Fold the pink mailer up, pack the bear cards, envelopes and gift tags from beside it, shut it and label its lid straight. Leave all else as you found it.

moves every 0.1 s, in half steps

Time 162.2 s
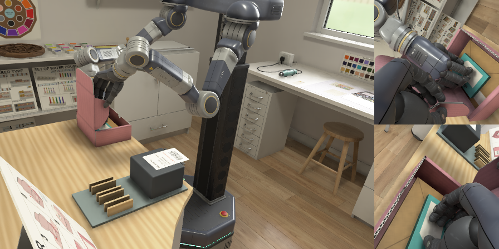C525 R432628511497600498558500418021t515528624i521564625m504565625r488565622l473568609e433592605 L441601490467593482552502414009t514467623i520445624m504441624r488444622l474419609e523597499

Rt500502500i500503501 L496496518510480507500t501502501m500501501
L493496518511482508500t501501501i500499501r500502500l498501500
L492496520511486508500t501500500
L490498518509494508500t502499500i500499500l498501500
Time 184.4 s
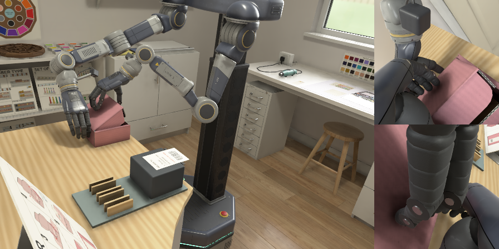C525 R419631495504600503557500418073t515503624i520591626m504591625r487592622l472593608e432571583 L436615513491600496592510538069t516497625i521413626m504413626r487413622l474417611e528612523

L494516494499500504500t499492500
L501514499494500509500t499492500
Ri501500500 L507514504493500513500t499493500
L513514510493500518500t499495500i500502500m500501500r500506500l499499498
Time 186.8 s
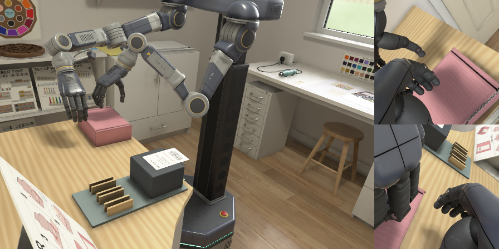C525 R418615494504600503557500418073t515503624i521591626m504591625r487592622l472593608e429564583 L440610516511599505591488539065t515493625i521413625m504413626r487413622l472411609e518606518

hold
R501498504
Ll500498499
hold
Ll500498499
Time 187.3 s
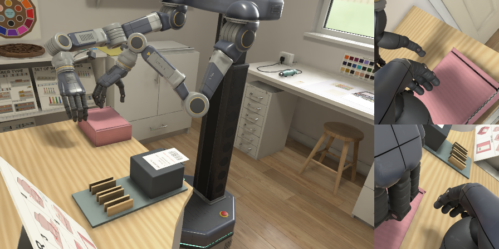C525 R418614494504600503557500418073t515503624i521591626m504591625r487592622l472593608e429564583 L440610516511599505591488539065t515493625i521413625m504413626r487413622l473413610e518606518

Ll499498499
R503498506t500504500i500498500m500496500r500497500l500493501 L507498499500502503500t500496500i500505500m500504500r500504500l499500499
R502496518t500512500i500490500m500488500r500489500l500485501 L541500481499502518500t500488500i500513500m500512500r500512500l499507499
R499492530m500488500r500489500l500486501 L579500463497502534500i500513500m500512500r500512500
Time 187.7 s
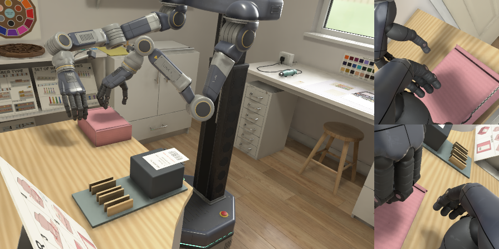C525 R417614497504600503557500418058t515511625i521584626m504583625r487584622l472581609e428565585 L446611513502600504593497538049t515486625i521422625m504421626r487421622l473420611e523609519

R500488534499502501500t500511500i500491500m500488500r500489500l500489500 L597498458497504540500t500489500i500512500m500513499r500512500l499505498
R500488534t500510500i500489500m500489500r500488500l500495500 L599498457497504540500t500490500i500510500l499508499
R496490535t500509500i500494500m500495500r500495500l500497500 L596500457497504540500t500491500i500504500m500506500r500506500l500510500
R493492535500500500500t500503500i500493500m500496500r500495500 L594502455497504540500t500496500i500503500m500504500r500505500l500506500
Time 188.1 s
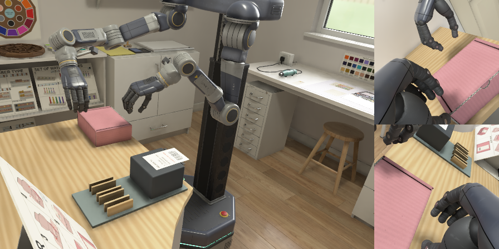C525 R417612504503600502556500417035t515522625i521574626m504572625r487573622l472573609e424568594 L466610503471596503590527535026t515474625i521433625m504432625r487431622l472430609e550619538

R493492535499502501500t500499500m500499500 L593504454499504538500t500498499m500501500l500503500
R496492535t500504499i500494499m500497500e485504538 L593504454497504537500t501491497i500507499m500502499l500501500
R497492534t500502500i500499499m500499500 L594504455496504538500t500496499i500501500m500501500
R497490534499500501500 L593504454497504540500t500492498i500503499m500503499
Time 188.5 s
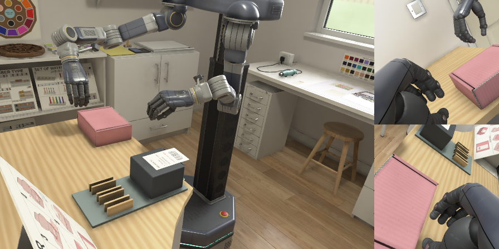C525 R415610511502600501555500417030t515524624i521569625m504569625r487571622l472573609e420570602 L486610493444583502579553532018t516468623i521437625m504434625r487434622l472431609e557617561

R497490534 L586508447497504540500t501489497i500504498m500504499
R495490534501502501500 L580512439497506540500t500505502i500498501m500500501
R496490533 L570518429497506540500m500498501
R497490534499502501500 L560520422499504538500
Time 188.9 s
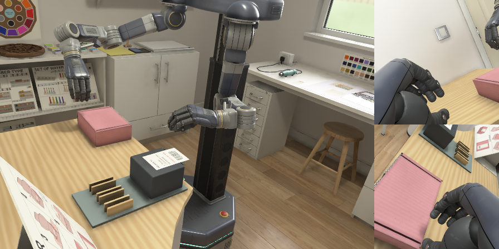C525 R414608519501600501554500416031t515524625i521570625m504569625r487571622l472573609e419571609 L502613478421562502559575529020t515470624i521435626m504435625r487434622l472431609e552618557

R497490534 L555522419497504537500
R496490535 L553524418496506535500
R495490534 L552524416497504534500
R495492531499502501500 L546522422499504533500
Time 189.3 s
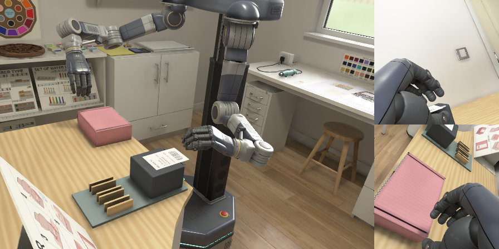C525 R413606526500600500554500416031t515524625i521570625m504569625r487571622l472573609e418573617 L513617459407537503537589525022t515472625i521435626m504434625r487434622l472431609e550619536

R500494520 L528514455500502520500
L508504489
L500500503
R500500503
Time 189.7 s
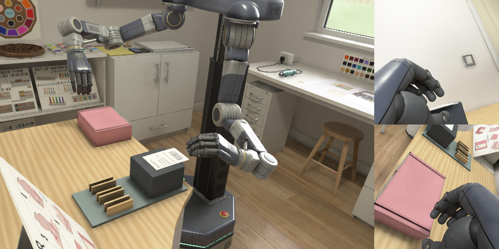C525 R413606527500600499553500415031t515524625i521570625m504569625r487571622l472573609e418574619 L516618455405532504532591525022t515472625i521435626m504434625r487434622l472431609e550618528

R500500503
hold
L500500503
R499498501
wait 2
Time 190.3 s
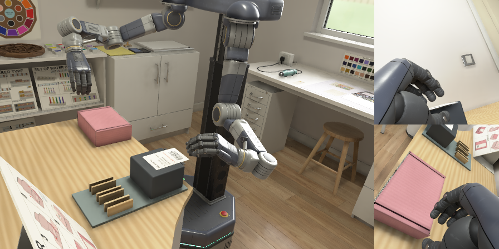C525 R412606527500600500553500415031t515524625i521570625m504569625r487571622l472573609e418574619 L515618455405532504532591525022t515472625i521435626m504434625r487434622l472431609e550618528

R501500501
hold
L494500497
L483500489
L476500482
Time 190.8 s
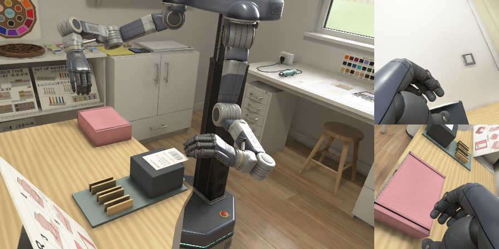C525 R412606527500600500553500415031t515524625i521570625m504569625r487571622l472573609e418574619 L513618454405532504532591525022t515472625i521435626m504434625r487434622l472431609e550617527

L474502480
L474502480
L474502480
L482500487
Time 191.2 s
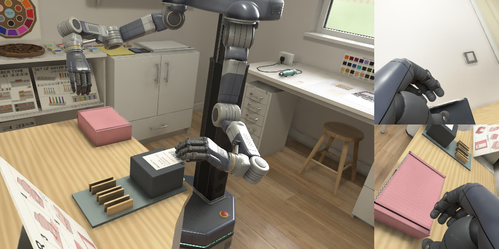C525 R412606527500600500553500415031t515524625i521570625m504569625r487571622l472573609e418574619 L507619449405532504532591525022t515472625i521435626m504434625r487434622l472431609e549616523

L493498496
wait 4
L501498501
hold
hold
L501496501t500493500i500506500m500505500r500506500l500505500
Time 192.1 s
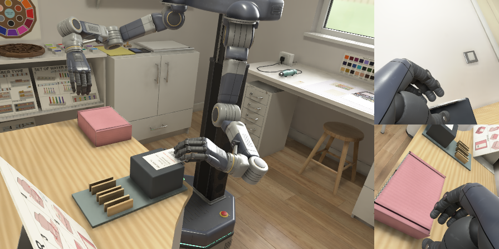C525 R412606527500600500553500415031t515524625i521570625m504569625r487571622l472573609e418574619 L507619448405532504532591525022t515472625i521435626m504434625r487434622l472431609e549616523

L501492501
L500490503t500494499i500507499m500505500r500506500l500505500
L500492503t500494500i500507500m500505500r500506500l500505500
L501494501i500506500m500505500r500506500l500505500
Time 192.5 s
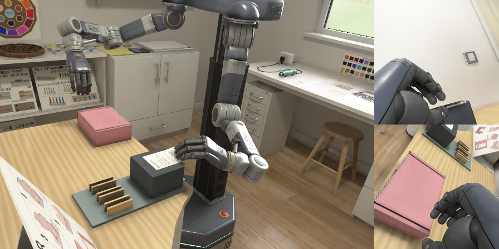C525 R412606527500600500553500415031t515524625i521570625m504569625r487571622l472573609e418574619 L507617449405532504532591525007t515464624i521443626m504441625r487442622l472438609e549616523

L501494501t500496500i500506500m500505500r500506499l500505500
L501494501t500495500m500505500r500505499l500505500
L500494503m500505500r501501499l500505500
Lt500496499i500503499m500500499r501501500l500507500
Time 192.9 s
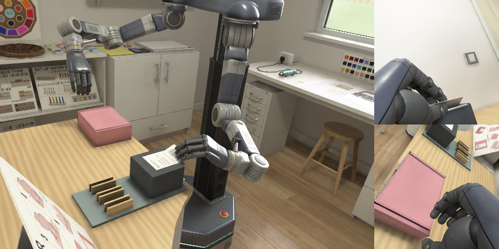C525 R412606527500600500553500415031t515524625i521570625m504569625r487571622l472573609e418574619 L507616448405532504532591525000t515461625i521447626m504446626r487446622l472445609e549616523

L501494504499500501500t500492497i499506498m500500499r501502499
L509478508497500503500t501488495i499508497m500501498r500501499e507502507
L518458515494500506500m500502499r500501499
L523450517496500507500t502488496i500508497m500504499l501501500
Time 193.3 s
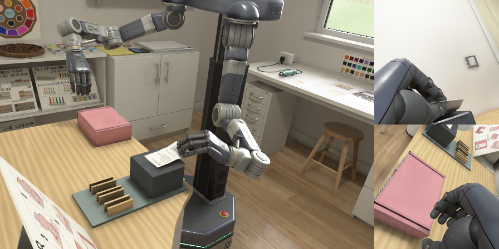C525 R412606527500600500553500415031t515524625i521570625m504569625r487571622l472573609e418574619 L508612450405530503530592523000t515459624i521448626m504445625r488447621l472450609e550617525

L520452517497500506500t502489496
L518452515497500503500i499508497
L510454518497500503500
L478472537
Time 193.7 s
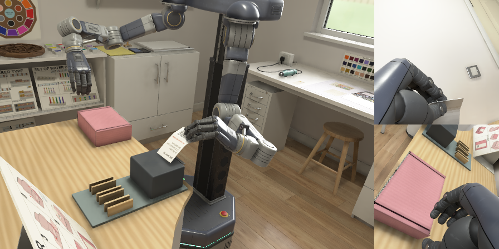C525 R412606527500600500553500415031t515524625i521570625m504569625r487571622l472573609e418574619 L512601453404528502528594521000t515459624i521449626m504446625r488448621l473451609e550617528

L442494556
L427502566
L426502567499502501500
L427502566
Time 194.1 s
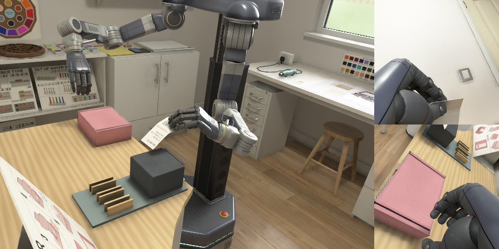C525 R412606528500600500553500415031t515524625i521570625m504569625r487571622l472573609e418574619 L497601466404528503528594521000t515459624i521449626m504447625r488448621l473451609e550619542

L428502564
L428502564
L428502564
L430502566500502500500
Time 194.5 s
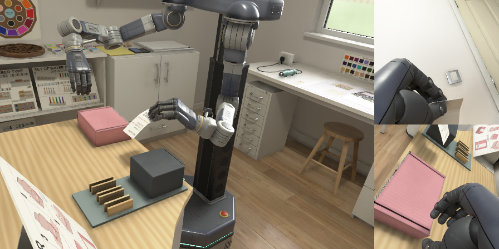C525 R412606527500600500553500415031t515524625i521570625m504569625r487571622l472573609e418574619 L480601481404527503527594521000t515459624i521449626m504447625r488448621l473451609e555618555

L430502566
L428504564
L428502564
L428502564
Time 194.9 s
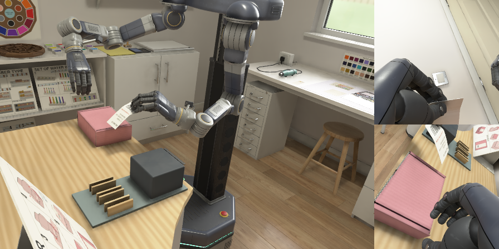C525 R412606527500600500553500415031t515524625i521570625m504569625r487571622l472573609e418574619 L464602495404528504528594521000t515459624i521449626m504447625r488448621l473451609e560617560

L428502564499502501500
L428502564
L428502564m501504497
L430502566
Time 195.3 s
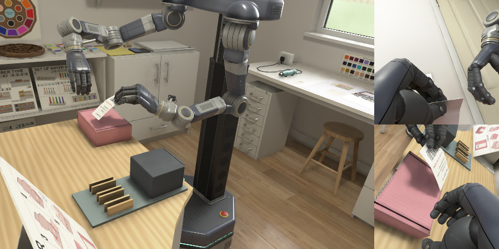C525 R412606527500600500553500415031t515524625i521570625m504569625r487571622l472573609e418574619 L447603509404527505528594520000t515459624i521449626m504447625r488448621l473451609e562617558

L435502560
L462500536
L489500511
L501498501501502501500
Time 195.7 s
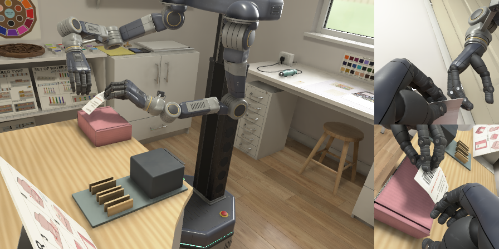C525 R412606528500600500553500415031t515524625i521570625m504569625r487571622l472573609e418574619 L438603518404527505528594520000t515459624i521448626m505447624r488448621l473451609e561618554

hold
L504498499500500500500
hold
R504500499 L501502501
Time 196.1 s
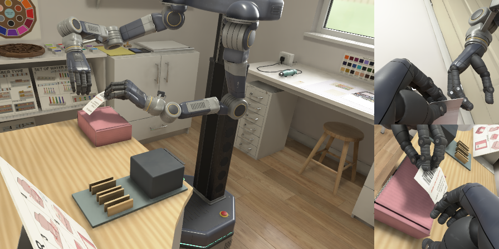C525 R412606528500600500553500415031t515524625i521570625m504569625r487571622l472573609e418574619 L438603517404527505528594520000t515459624i521448626m505447624r488448621l473451609e561618554

R514508483 L500516500506500506500
R525518466e503498475 L500530500511500508500
R531522457 L510538504509500506500
R529520459 L521538513
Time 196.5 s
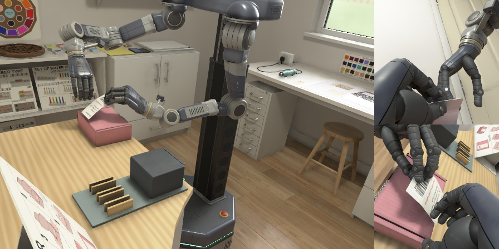C525 R416609521500600500553500415031t515524625i521570625m504569625r487571622l472573609e419574614 L438609518403523507524594525000t515459624i521448626m505447624r488448621l473451609e561618555

R531520460 L521538515
R531520460 L516534513
R529520459 L511530508
R527520462 L509522503
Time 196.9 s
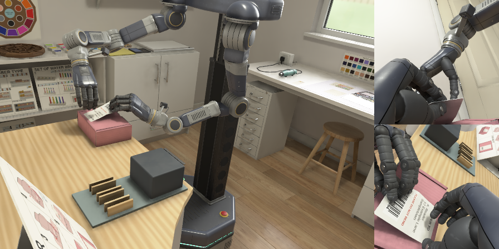C525 R423614512500600500553500415031t515524625i521570625m504569625r487571622l472573609e421575607 L442617521403523507524594525000t515459624i521448626m505447624r488448621l473451609e563617558

R517512477 L504512501
R507502493
Lt503489497m500503499
hold
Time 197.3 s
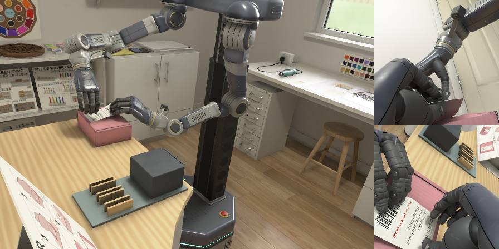C525 R425616509500600500553500415031t515524625i521570625m504569625r487571622l472573609e422576604 L442618521403523507524594526000t515459624i521448626m505447624r488448621l473451609e563617558

R504500504 L501498501501500499500
R516514515 L499498499508500489500
R526528525e500518528 L496498499515500479500
R521532521 L496498499518500476500
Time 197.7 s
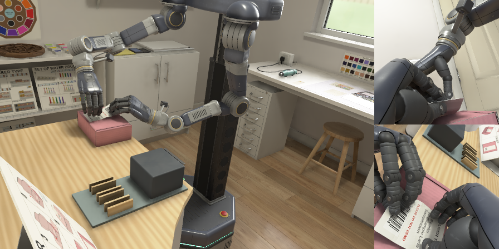C525 R428619511500600500553500415031t515524625i521570625m504569625r487571622l472573609e423578608 L441619520405531509532590531000t516459625i521448626m505446625r488448621l473451609e564617559

R510530510 L497498497517500477500
R503522503 L499496496510500487500
hold
Rm500501500 L501496499500500500500
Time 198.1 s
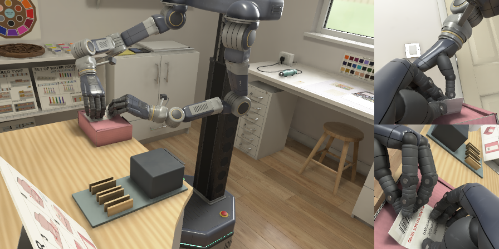C525 R429622512500600499553499415031t515524624i521570625m504569625r487571622l472573609e423579609 L441619520409540512541583538000t516459625i521448626m505447624r488448621l473451609e565617558

Ri500500501
hold
Lt502491497i500507498m500502499
Rt499500500i499501500 Lt501497499i500502499m500501500
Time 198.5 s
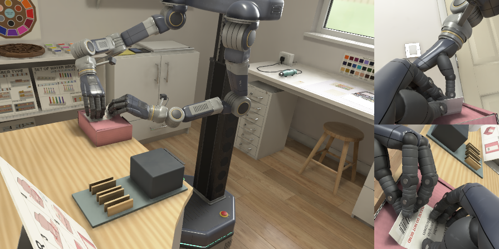C525 R429622512500600499553499415031t515523624i521569625m504570625r487571622l472573609e423579609 L441619520409540512541583538000t516459625i521448626m505448624r488448621l473451609e565617558

Rt499501500 L501494499t500501500i500499500m500499500r500499500l500499500
Lt500501500i500497500m500497500r500497500l500497500
Ri500502501 L503494500t500501499i500495500m500495500r500496500l500496500
L504494501t500502499i500492501m500495500r500495500l500495500
